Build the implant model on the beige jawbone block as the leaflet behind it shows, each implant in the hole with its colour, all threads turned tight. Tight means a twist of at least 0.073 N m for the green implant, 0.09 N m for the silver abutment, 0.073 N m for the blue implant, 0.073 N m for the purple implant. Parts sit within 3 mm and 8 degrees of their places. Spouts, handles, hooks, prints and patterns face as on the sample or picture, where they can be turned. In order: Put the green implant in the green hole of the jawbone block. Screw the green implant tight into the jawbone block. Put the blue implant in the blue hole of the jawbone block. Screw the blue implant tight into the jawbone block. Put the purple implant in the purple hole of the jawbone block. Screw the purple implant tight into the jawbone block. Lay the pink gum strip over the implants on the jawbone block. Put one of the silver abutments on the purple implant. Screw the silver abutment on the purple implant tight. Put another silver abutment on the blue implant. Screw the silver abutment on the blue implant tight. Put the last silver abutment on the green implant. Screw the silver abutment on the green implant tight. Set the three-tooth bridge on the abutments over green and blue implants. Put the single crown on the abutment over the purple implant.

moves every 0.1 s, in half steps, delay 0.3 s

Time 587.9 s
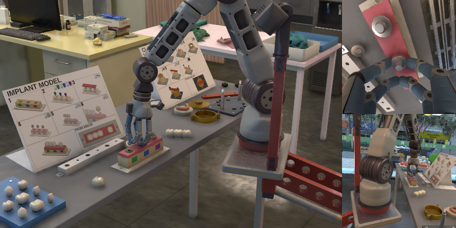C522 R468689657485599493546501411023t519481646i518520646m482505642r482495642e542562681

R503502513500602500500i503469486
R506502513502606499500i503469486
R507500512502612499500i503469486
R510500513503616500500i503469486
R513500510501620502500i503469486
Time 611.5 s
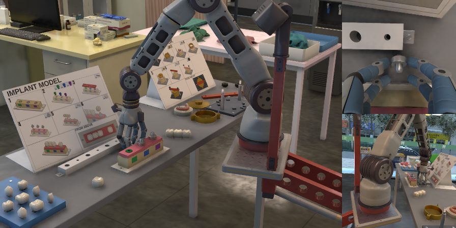C522 R462704679499600500556500583029t519478647i518522647m482522647r482477647e525570686

Rt500512495i500481492m500484493r500515494
R500500500t500520492i500471487m500475488r500524489
R500490500t500521491i500471486m500477488r500522489
R500476500t500522491i500470487m500485493
R500456500r500514493
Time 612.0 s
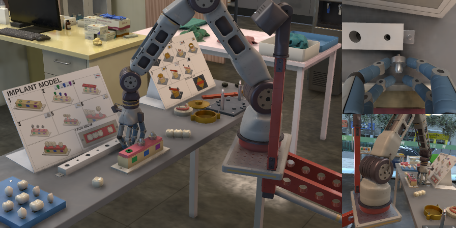C522 R462704679499600500556500583024t519480646i518520646m482510643r482489643e525570686

R500440500m500487494
R500428500500498500500t500520492i500471487m500488494r500513494
R502426499501494502500t500518493i500473488m500490495r500511495
R503438495502480503500i500474490m500491496r500510496
R507456489507462505500t500516493i500475490m500492496r500509496
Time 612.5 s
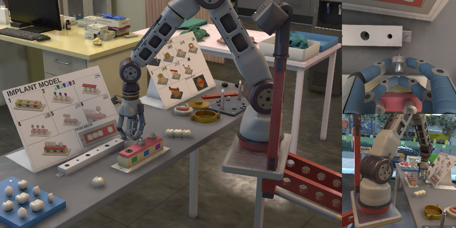C522 R462694679499600500556500583023t519481646i518520646m482504641r482494642e530567687

R508478484512442508500t500516494i500476491m500493497r500508497
R508490481513428510500t500515494i500477491m500494497r500507497
R507500479517420509500i500478491r500506497
R507502479520418509500t500514495i500479492m500495498
R505502478523418507500r500505498
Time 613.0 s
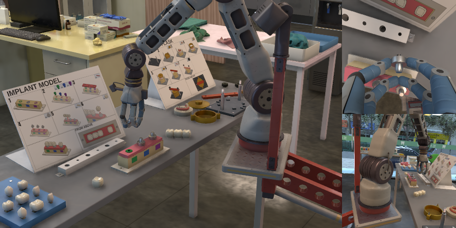C522 R463682677493600505526497596024t519481646i518520647m482505642r482493642e541562687

R501500479525420506500
R500498477527420504500m500495498
R500498477528422500500t500513495i500480493m500496498
R497498474531422501500i500481493r500504498
R494498474533422499500m500497498
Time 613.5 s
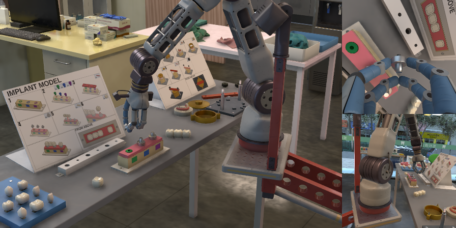C522 R464682671479597515456477587024t519480646i518520647m482505642r482493642e546560683

R496496473536424497500
R495496471537426496500
R495494468541426493500
R494494467542428492500t500514495i500479492m500494498r500506498
R494494464545430492500
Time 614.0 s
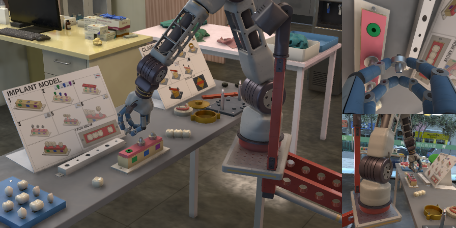C522 R463681665466591525413460528024t519480646i518520647m482506642r482493642e548560678

R496494463547430491500
R496496460547432488500
R496498460548436487500t500513495i500480493m500496498r500504498
R497504464544446488500i500482493m500497498r500503498
R499510470535458490500t500512496i500482494m500498499
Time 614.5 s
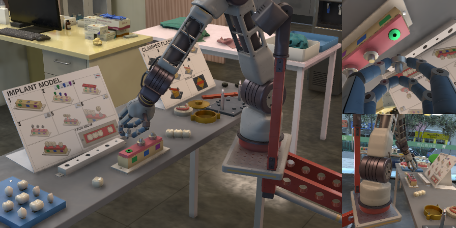C522 R461679656454582534416472454024t519480646i518520647m482505642r482493643e547561671

R499518480523474494500i500483494r500502499
R500522490513486497500i500481494m500497499r500503499
R499520496
R500512500
R500506500
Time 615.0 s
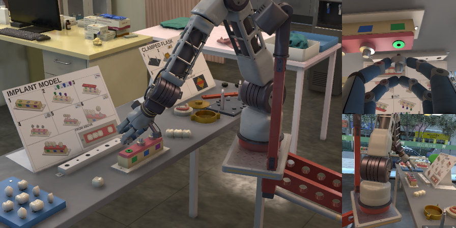C522 R460682648447575540439499421024t519480647i518520647m482506642r482493643e544565663

Ri500483494m500498499r500502499
Rt499511496i500484494m500499499r500501499
Ri500485495m500499500
R500500500t500510497m500499500
R500502500t500511496i500484494
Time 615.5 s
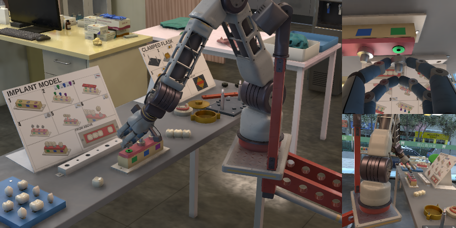C522 R460684648446574540440500420024t519480647i518520647m482506642r482493643e543566661

R502506499t500512496m500498499r500502499
R503508498t500511496
R503510498i500485494m500499499
R502512499r500501500
R500512500
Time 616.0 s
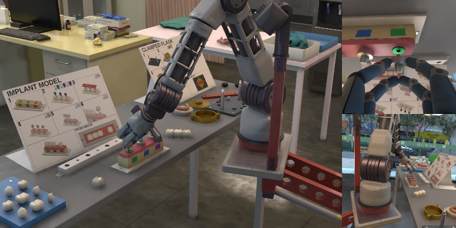C522 R460685648446574540440500420024t518480647i518520647m482506643r482492642e542566661

R500510500t500512496i500483494m500497499r500503499
R500508500t500513495i500482493m500496498r500504498
hold
hold
R500500500
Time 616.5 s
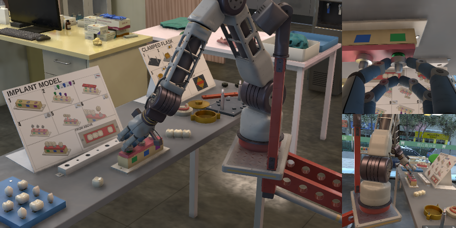C522 R461688648446574540440500420024t518480647i518520647m482506642r482492643e541567660

hold
Rt500511497i500485495
Rt500504499i500495499m500499500r500501500
R500498500t500499500i500501500m500501500r500499500
hold
Rt500499500i500501500m500501500r500499500
Rm500501500r500499500
R500498500t500497499i500503499m500503500r500497500
R500494500t500493499i500507499m500511502r500489502
R500488500i500506500m500516503r500486503
R500478500t500497500i500503500m500515503r500486503
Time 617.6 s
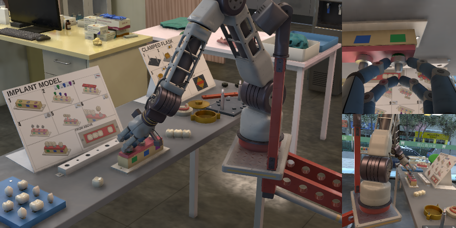C522 R461688648446575540440500420028t518478647i518522647m482507642r482491642e541567660

R500470500500498500500t500501500m500511502
R498464501502496496500m500506502r500494502
R497464500504490492500r500497501
R496472498508478481500
R495482497512466473500m500501500r500499500
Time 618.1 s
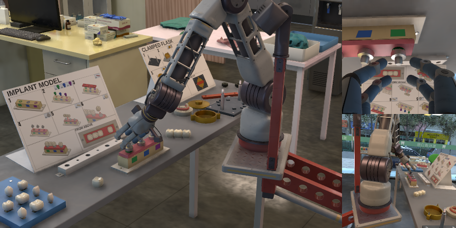C522 R461683648446575539441500420039t518472646i518527647m482523645r482476646e543566662

R492494496514452463500
R492498493515442458500
R494500492515434458500
R494502492513430459500
R498504494510428461500
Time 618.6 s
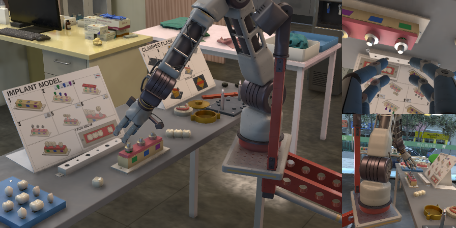C522 R460677647452581533463516408038t518473646i518527646m482527647r482473647e546563667

R497504492507428464500
R499502493505426468500
R502502493504426469500
R506500495500424472500
R505500496497422474500
